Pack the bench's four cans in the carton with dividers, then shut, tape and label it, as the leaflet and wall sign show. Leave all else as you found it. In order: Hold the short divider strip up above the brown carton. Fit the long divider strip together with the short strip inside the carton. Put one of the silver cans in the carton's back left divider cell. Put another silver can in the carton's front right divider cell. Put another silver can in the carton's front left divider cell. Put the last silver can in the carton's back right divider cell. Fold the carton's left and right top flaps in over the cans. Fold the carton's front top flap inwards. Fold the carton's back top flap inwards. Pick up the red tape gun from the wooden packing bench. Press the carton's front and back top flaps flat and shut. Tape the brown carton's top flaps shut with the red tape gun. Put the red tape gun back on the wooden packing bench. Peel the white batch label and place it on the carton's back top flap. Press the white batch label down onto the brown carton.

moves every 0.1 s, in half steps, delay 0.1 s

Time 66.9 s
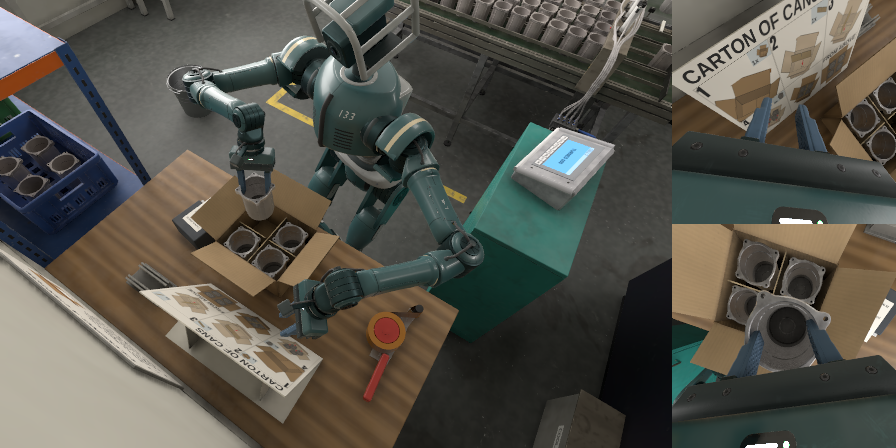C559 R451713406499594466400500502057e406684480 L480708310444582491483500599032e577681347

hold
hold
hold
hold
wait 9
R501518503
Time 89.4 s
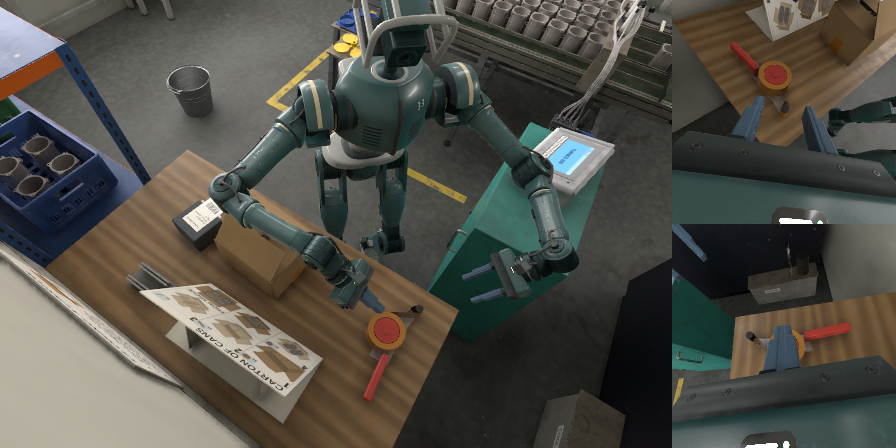C559 R535714324569561462452500412000e440692391 L594716339425564485480500598050e645694420

hold
hold
hold
R508530488513514504540
R516562476529528507540
R523590467543544511540
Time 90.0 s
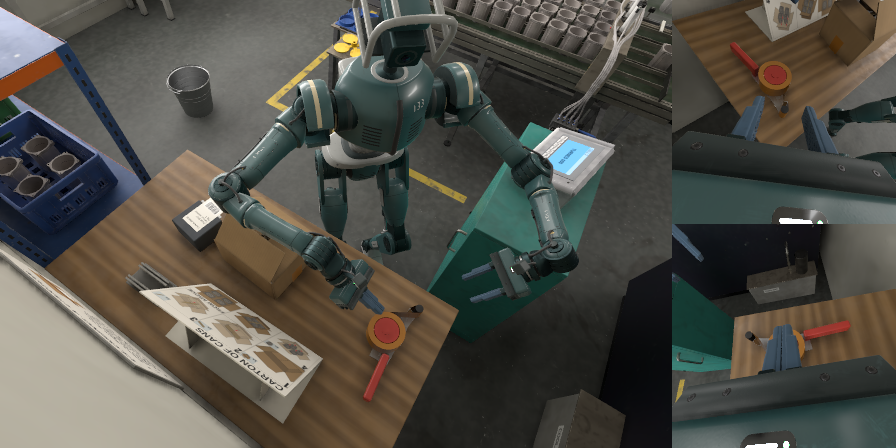C559 R536719323565565462445506416009e444693388 L594715339425564485480500598050e645694419

R526608464547558517540
R526612466543570522538
R522608471536578524500
R519594474523584526500
R513576479510588526500
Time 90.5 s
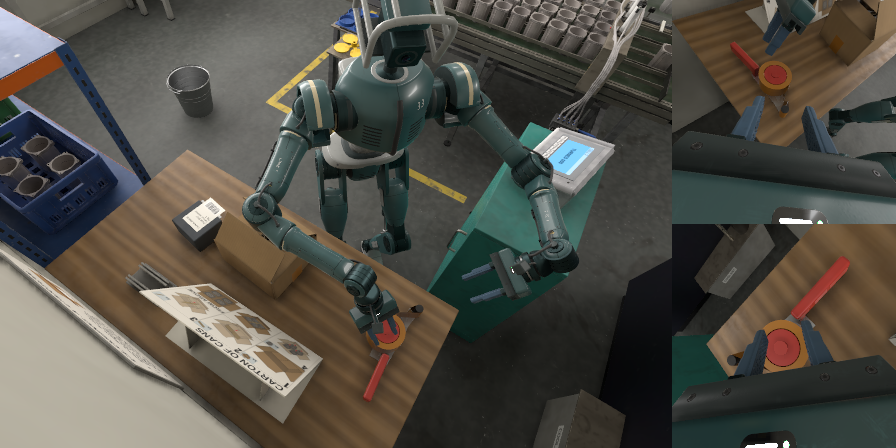C559 R542745314533587463409518462049e464696379 L594716338425564485480500598050e645694419

R510550482495588523500
R509528486484582522500
R507510490480566517500
R504500493480546510500
R501496496488522505500
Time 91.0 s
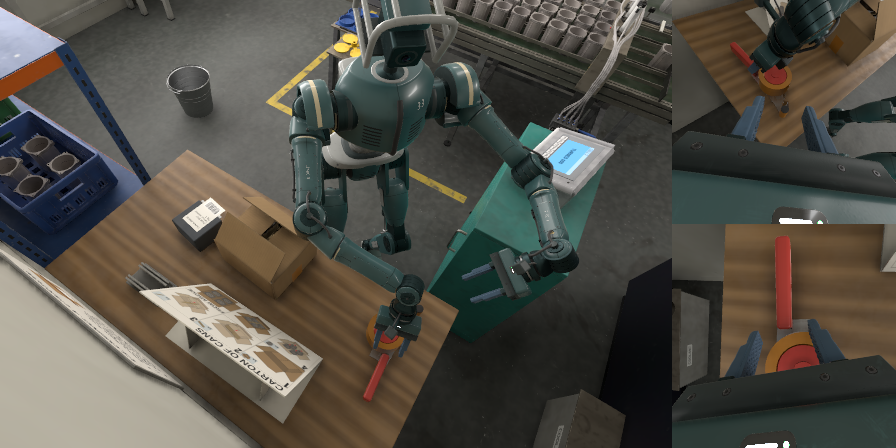C559 R545757310482587454407500536060e493699376 L594716338425564485480500598050e645694419

hold
hold
R500500500500500500500
R499504497
R493520489
R488538479499502502500
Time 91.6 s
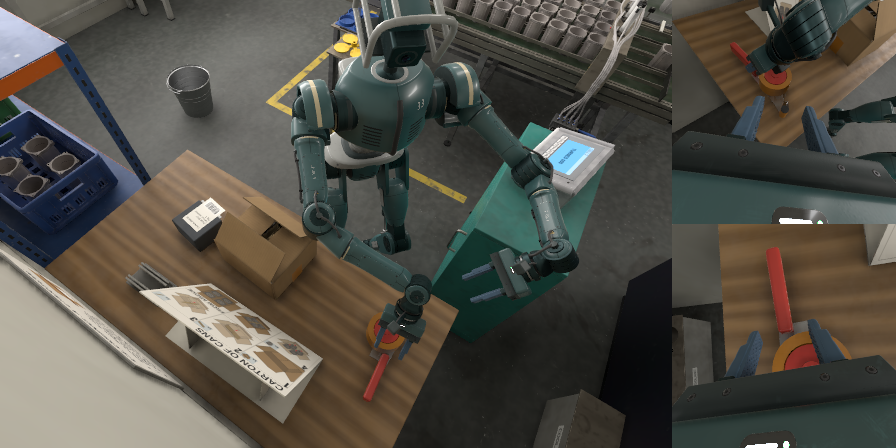C559 R545758309476584451411501545060e498700377 L594716338425564485480500598050e645694419

R486548472
R484548470502502501500
R486544472
R490536478500500500460
R494522486498500499460
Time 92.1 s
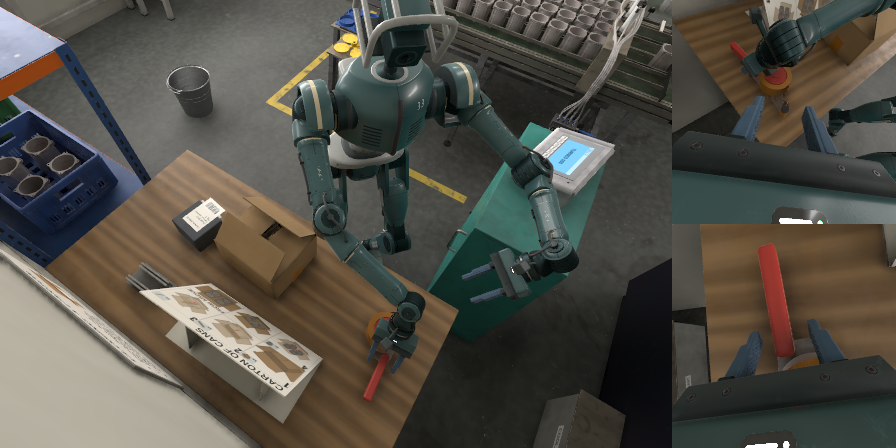C559 R541769302474584452412499547060e505704380 L594716338425564485480500598050e645694419

R496510494498500499460
R498502499500500500460
R500500500500500500462
hold
hold
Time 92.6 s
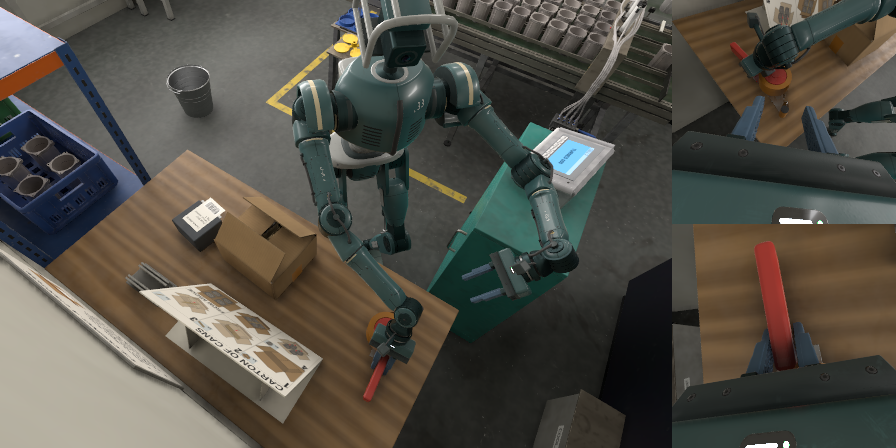C559 R541772300474584452412500547022e507705381 L594716338425564485480500598050e645694419

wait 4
R498500499
hold
hold
R498476499
R498450499
R500432500
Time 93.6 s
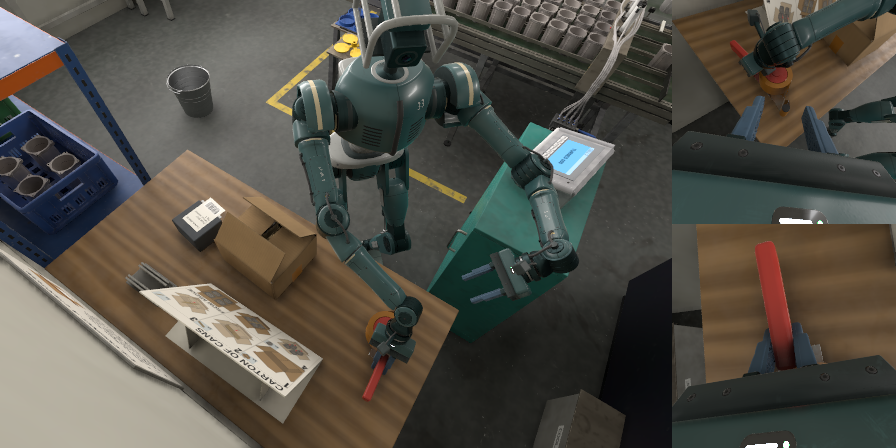C559 R540769300474583451412500547022e506705380 L594716338425564485480500598050e645694419

R501426504
R497422510
R491420514
R486408525
R483398534
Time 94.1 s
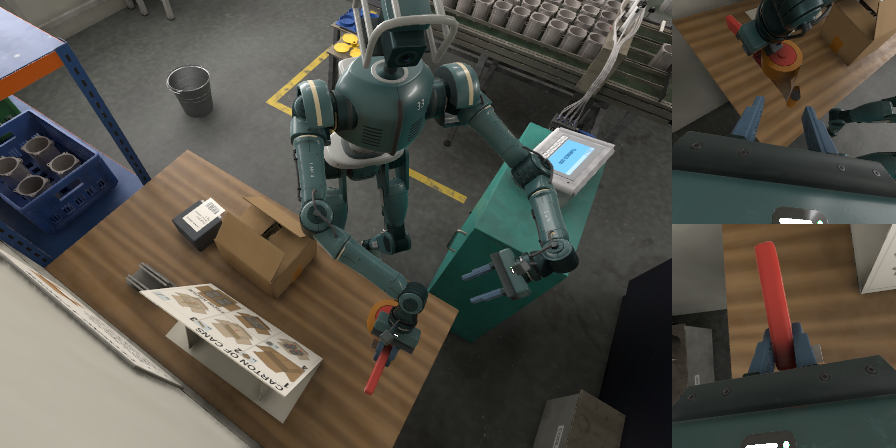C559 R539748302474583451411500546022e496696376 L594716338425564485480500598050e645694419

R480392538
R480392538
R480392538
R480394538e471446499 Le500500500
R480394538e479444500
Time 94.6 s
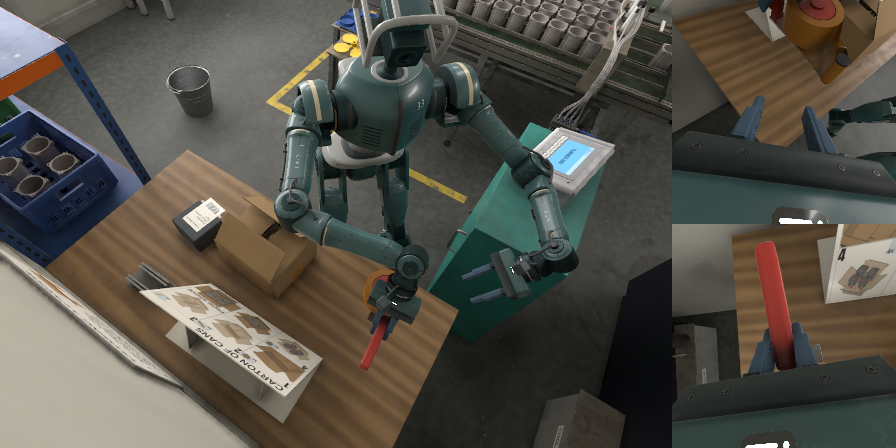C559 R533720313475583451411500546022e482684374 L594716338425564485480500598050e645694419

R482398536e482448503
R486416529e484450505
R489440520502502501500e492452506
R494468511e499468504
hold
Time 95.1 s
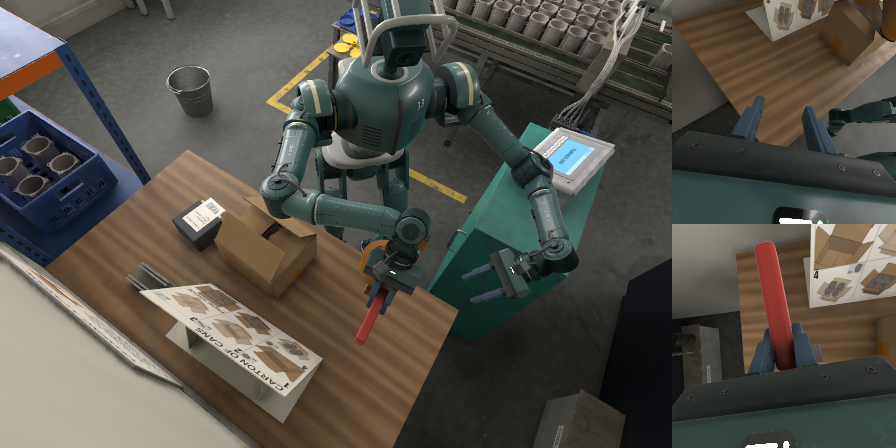C559 R529698320474583451412500547022e476669375 L594716338425564485480500598050e645694419

R500498500503500499500
hold
B500500499
B498501493
R499498502504500499500 B495502481
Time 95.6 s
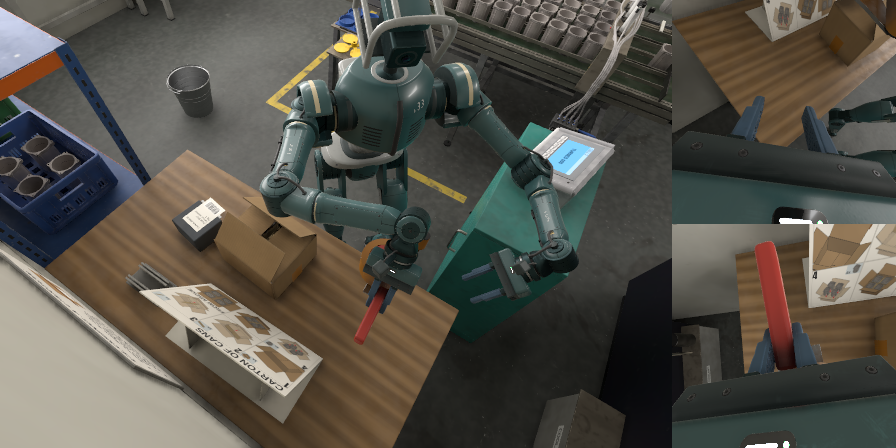C559 R529698320474583451412500547022e476669375 L594716338425564485481500598050e645694419

B491504467
B488505455
B486507445
R501496503 B484508436
B482509430
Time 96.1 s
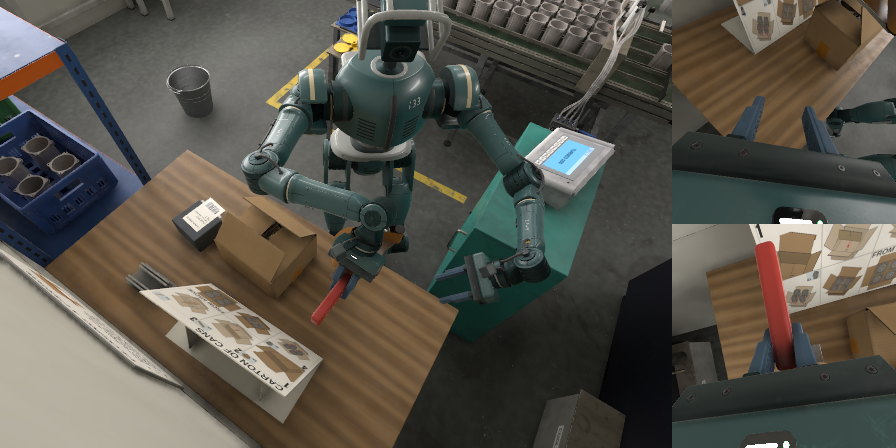C559 R505698331467584457421500561022e464669390 L572716338423564498497500600050e637694411

B482509427
B482509427
B482509429
B483508434
B485507440
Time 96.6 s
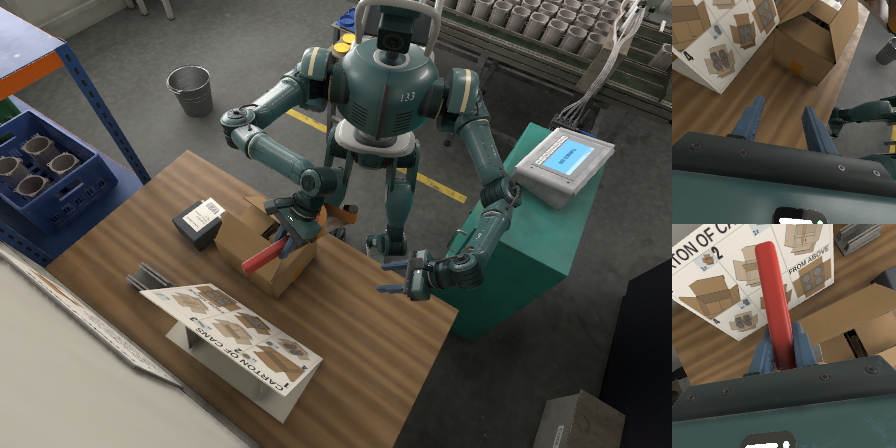C559 R469698356456584468440500580022e446669425 L535716345426564519524499597050e618694398

B487506450
B490505461
B494503474
B497501488
hold
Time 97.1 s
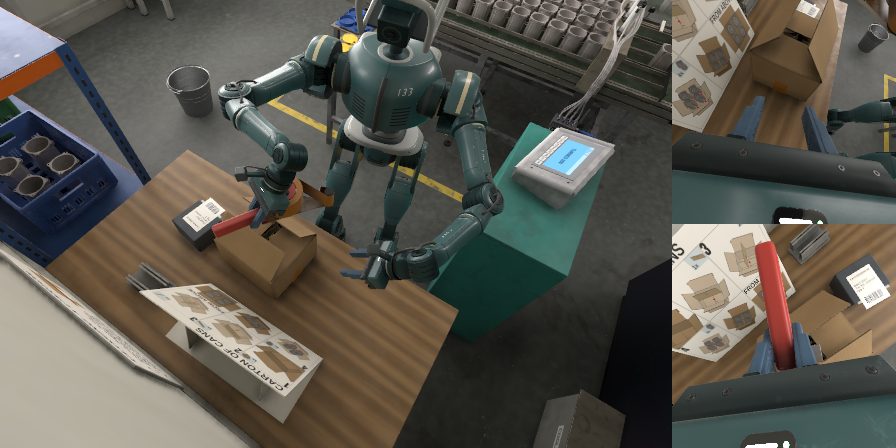C559 R453698375452584475453500588022e440669450 L516716354429564530539500592050e604694392

hold
hold
hold
R524510497502482488500
R552524494503462478500
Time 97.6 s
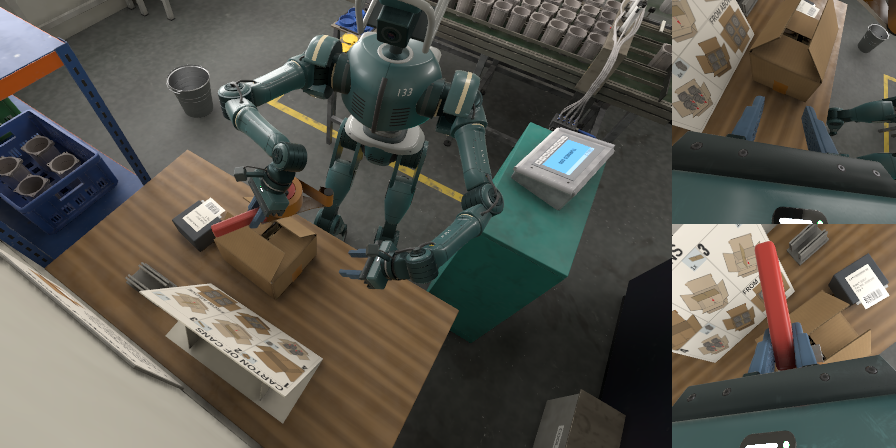C559 R454698375453584474452500587022e440669449 L517716353429564530539500592050e604694392

R569536493503450472500
R580540492502442467500
R584536493500438466500
R585528496496438465500
R585516498490440465500
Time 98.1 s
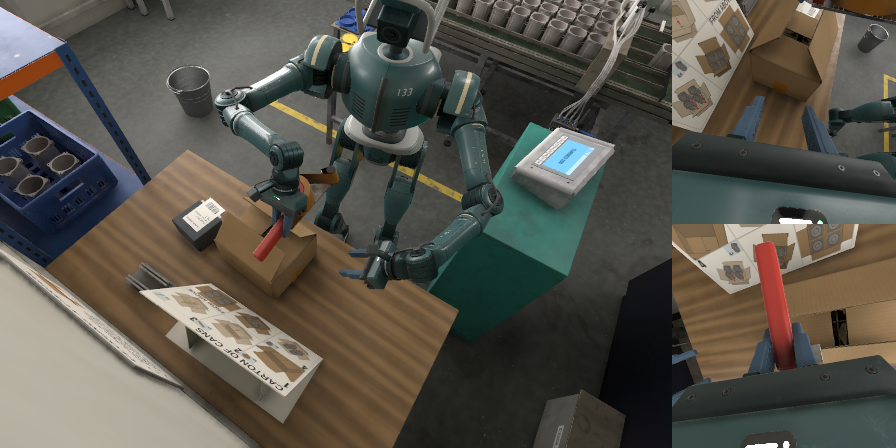C559 R474708372495592460416518552022e436677452 L517716353429564530539500592050e604694392

R584506502484440465500
R580494505478444464500
R575480507472448464500
R569466507465452464500
R560456509459458464500
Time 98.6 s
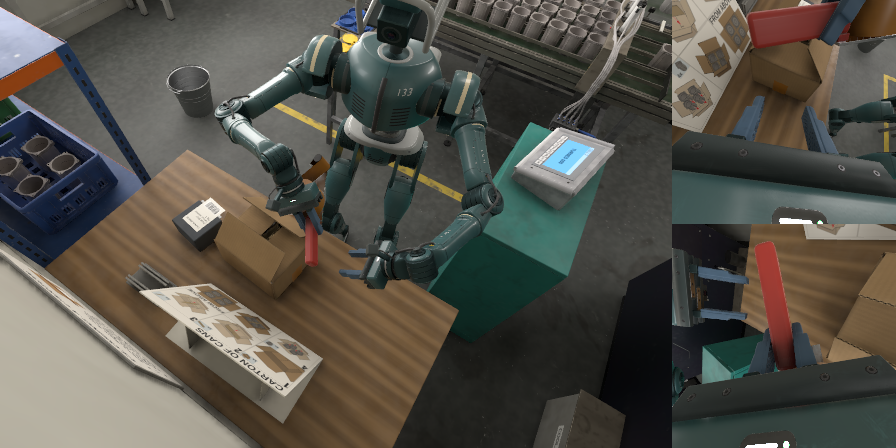C559 R496707373547575453414552496022e432690457 L517716353429564530539500592050e604694392

R545444510453466464500
R529434509446474464500
R510424507441484467500
R493420508441494468500
R470418509440506472500
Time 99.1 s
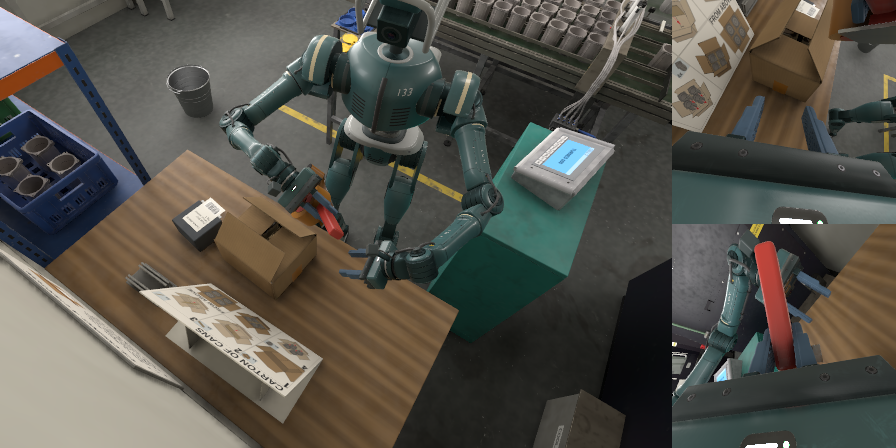C559 R504690375578526443441560446022e431706466 L517716353429564530539500592050e604694392

R451420508439518474500
R430424509442528477500
R412430512447538481500 L495500503500500500540
R395440515454548487500 L472500514500502500540
R388452517461554490500 L450500526500506500540
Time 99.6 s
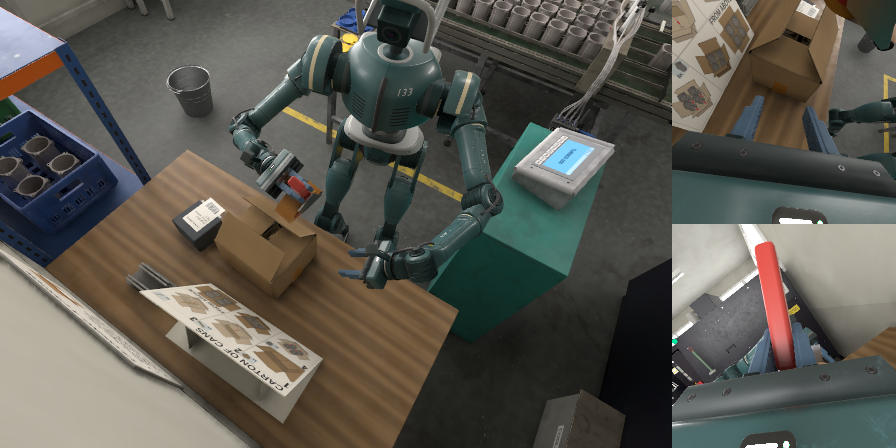C559 R486669378561474425435538434022e433722478 L516716354429564530539500592056e604694392

R400468518473548493500 L440500529500506500540
R425480518482538498500e451454554 L442500530500506500540
R434486517485534500500e448428551 L444500530500506500500
R412492520488546498500e448418559 L437500532500506500500
R390492536487554502500e461432563 L415500542498508499500
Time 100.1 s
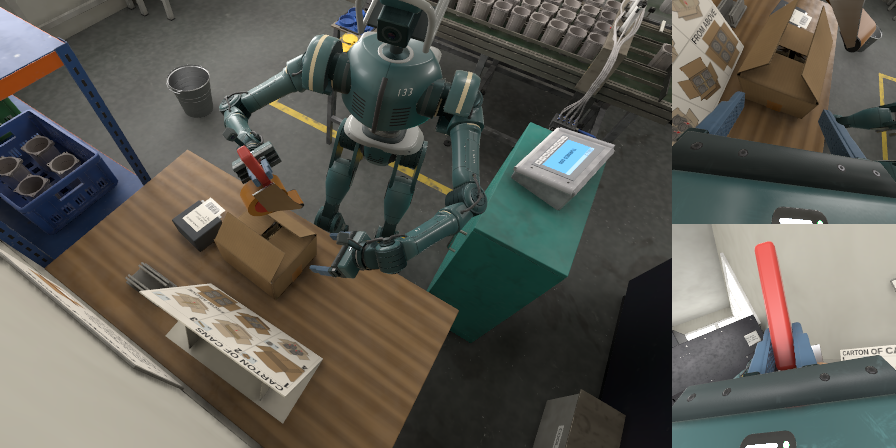C559 R462663382526454415414528458022e424715493 L499716361431564534544499590101e593694392

R378496547491562503500e474444563 L400504550498510499500
R375498557494566504500e484456562 L400510550500510500500
R382500567497568503500e490458558 L415524542500508500500
R390500576499568504500e494460553 L447550529
R397502585500568506500e497462549 L474568517499500502460
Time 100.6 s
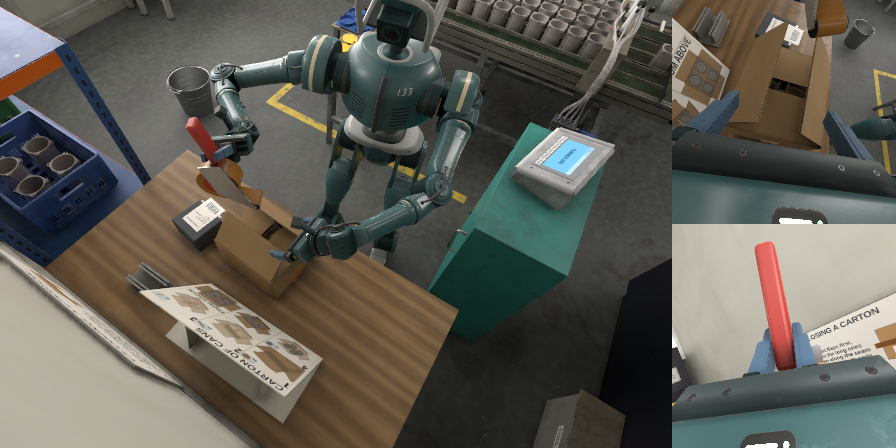C559 R430663398477449417404523513022e417699511 L474720373435565540552499585110e570691397

R408506592500566506500e498458546 L487570508499500502460
R422526586500558506500 L491558508500500500460
R448568559499538504500 L494542504500500500490
R474602529499520502500 L498532499500500500460
R490616512 L501526498
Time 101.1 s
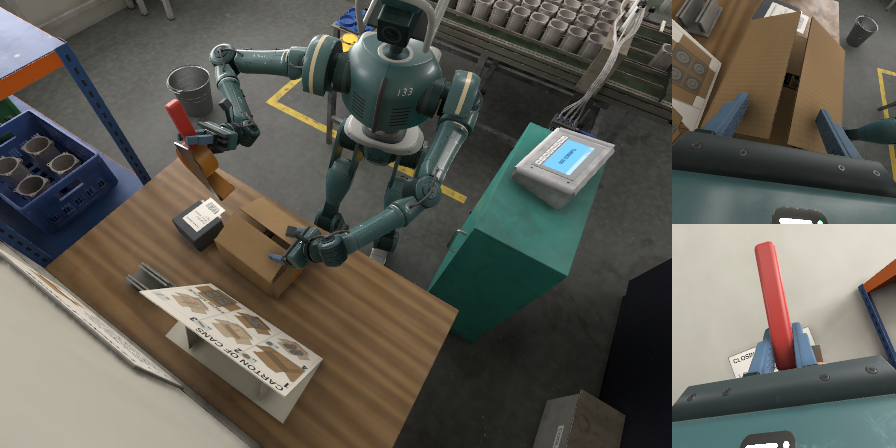C559 R409674418443447437420517558022e416690522 L472735376435564540552500585089e566698401

R499610502498502499500 L502526501
R503588499 L500526500
R503558497 L501524498
R501526498
hold
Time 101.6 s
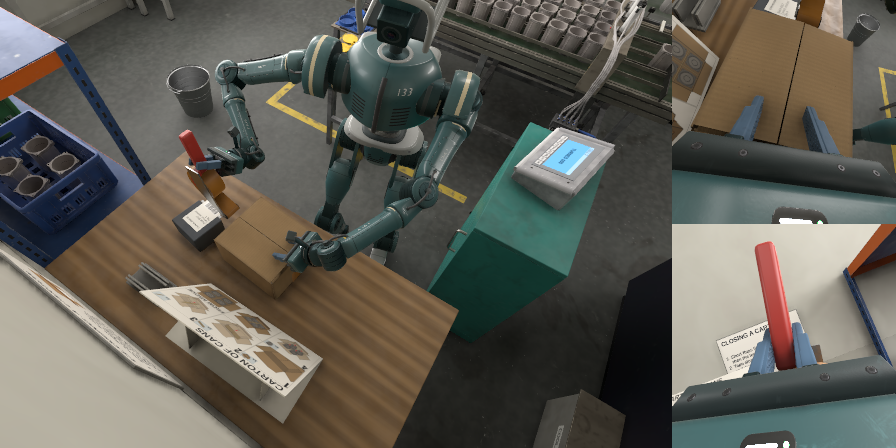C559 R409697419442447439421518559022e418702520 L471741376434564540552500585050e564700402

hold
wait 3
R501496496
hold
hold
hold
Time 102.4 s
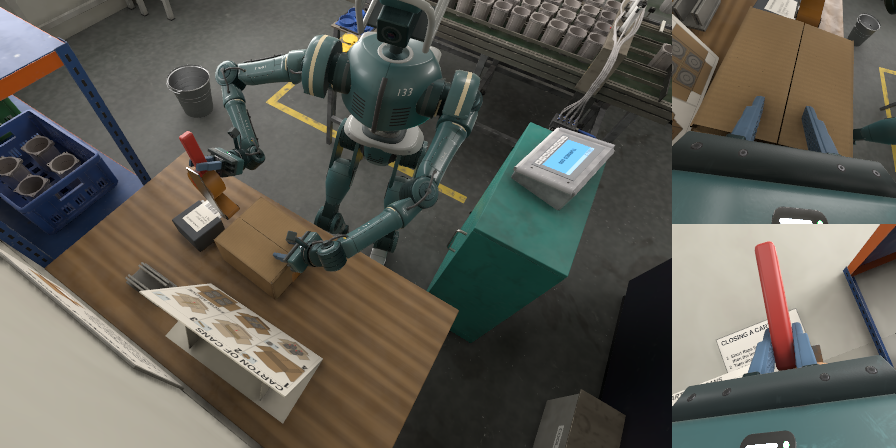C559 R409697418442447438421518559022e419703519 L471741376434564540552500585050e564700402

R505514491498500499500
R512528483496500499500
R517532480497502497500
R519526481
R521516481
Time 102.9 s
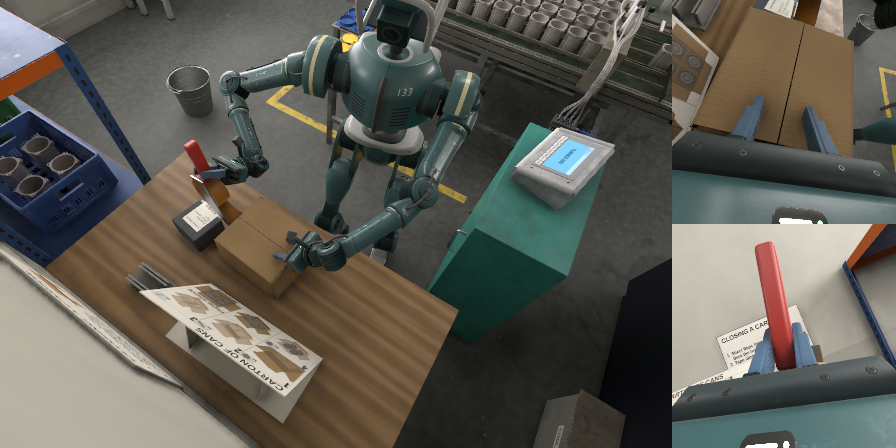C559 R412703415440447440422520560022e421710516 L471741376434564540552500585050e564700402

R519508485
R514502490497498495500
hold
hold
hold
R508484496496500494500
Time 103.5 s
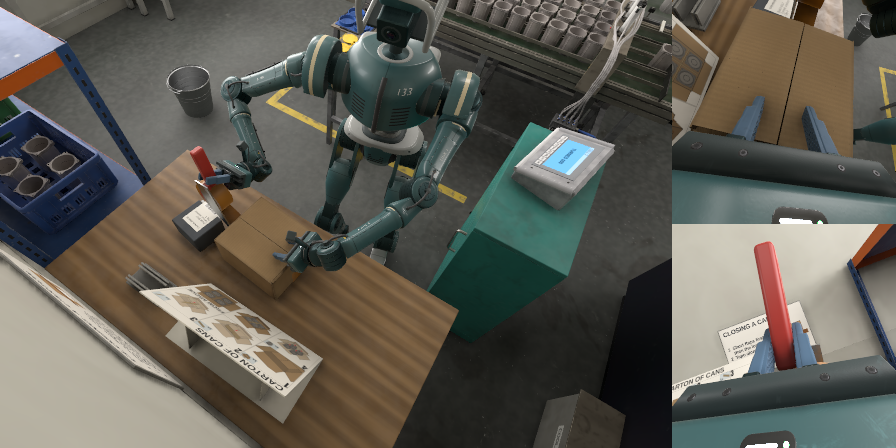C559 R414705413442446439422516560022e422713514 L471741376434564540552500585050e564700402

R509468492e495492490
R509458492497498497500
R511456491497498497500
R514458490498500499500
R516462488500498500500
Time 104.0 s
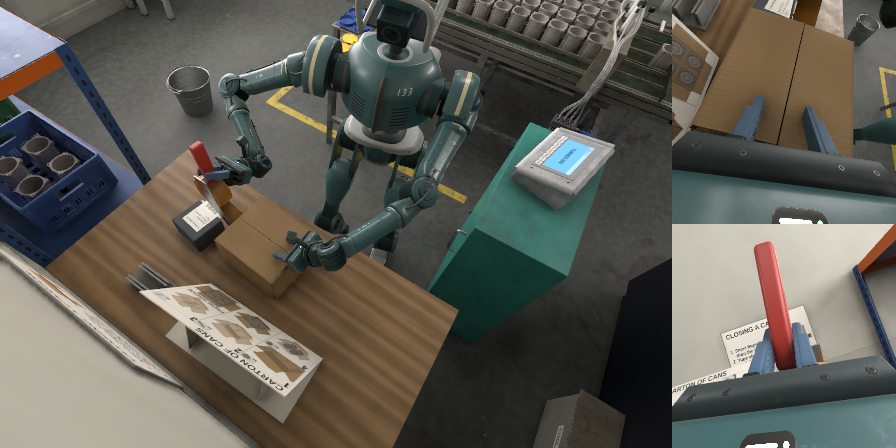C559 R416698411443446438422513561022e420710513 L471741376434564540552500585050e564700402

R521468486503498503500
R524470483504498506500
R525472481504500508500
R525476481506500508500
R525482481507500511500
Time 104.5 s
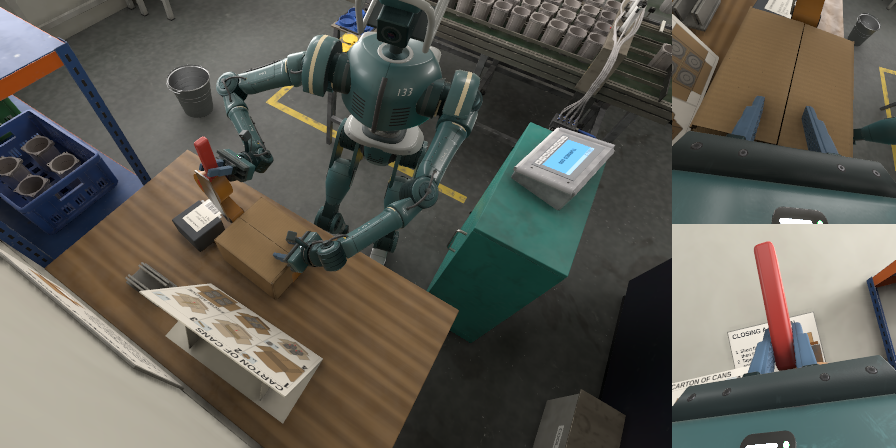C559 R421689408448445435421503561022e420709511 L471741376434564540552500585050e564700402

R525488481507498511500
R528494479508498509500
R531498476508500509500
R531504476506500508500
R533510475506498506500
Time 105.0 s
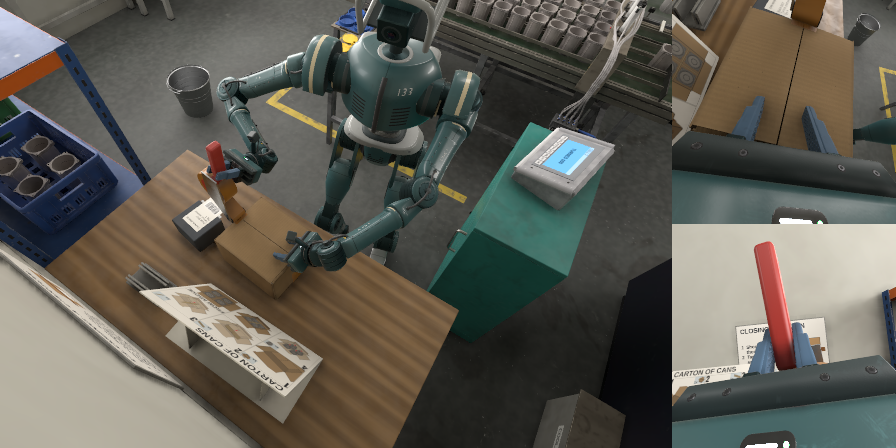C559 R428686402454445430421489561022e420711507 L471741376435564540552500585050e564700402

R539512470508498507500
R544510466510500509500
R550512461511500512500
R553512458511500512500
R550512461509500511500e515516459
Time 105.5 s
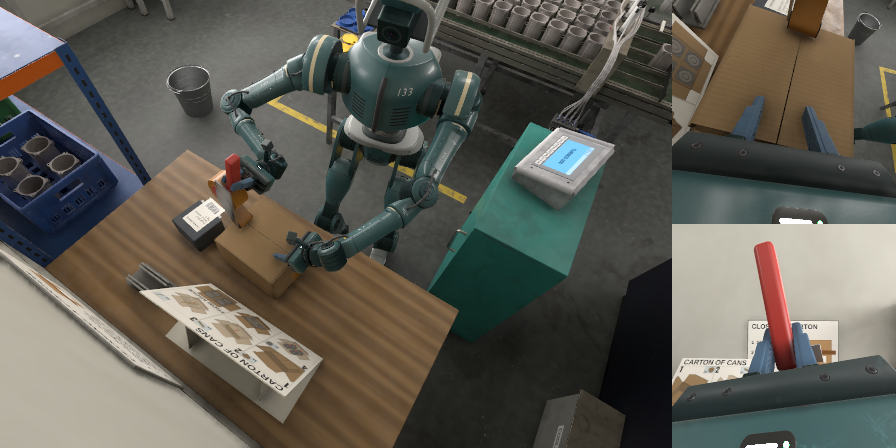C559 R439687394459446427423478560022e424717499 L472741376435564540552500585050e564701402

R544510468508498509500
R525510481505498504500
hold
R501508498502500501500
hold
